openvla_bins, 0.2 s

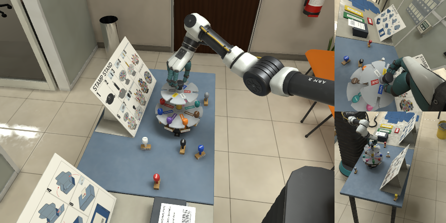R 51 -118 1011, 1 71 71, -75 47 -46, 36, tips 15 21 124, 24 72 125, 7 72 125, -10 40 66, -22 39 60. Base. Camera 888, -1 -71 -71

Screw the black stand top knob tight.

128 128 128 130 162 161 71 128 130 128 128 126 128 128 126 128 128 128 128 128 128 128 128 128 128
